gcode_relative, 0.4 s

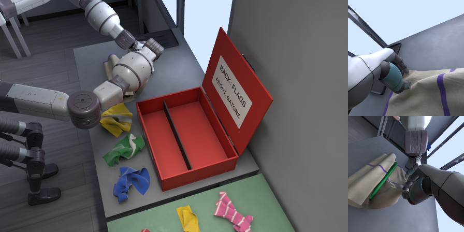R 839 -36 135, 6 2 -100, -1 100 2, 0, tips 23 54 150, 30 72 154, 6 68 152. L 882 159 21, 3 3 -100, -87 -48 -4, 27, tips 22 -37 152, 29 -84 154, 6 -85 154. Base. Camera 587 -1238 1254, 20 59 -78, 95 -32 0

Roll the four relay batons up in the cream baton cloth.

T2 G91 G1 X-3.3 Y-1.2 Z-0.1 A0.0 B0.0 C0.0 S15.9
T2 M100 (thumb) 1.3 -16.6 -2.1
T2 M100 (index) 0.8 9.5 -1.3
T2 M100 (middle) 0.0 4.1 -0.4
